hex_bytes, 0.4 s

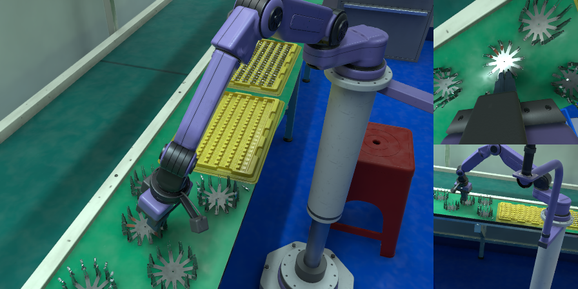R -122 625 535, -28 94 20, 59 0 81, 4. Camera 673, 0 62 78, 100 0 0

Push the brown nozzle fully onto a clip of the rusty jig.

7FC80180A800800800CCE
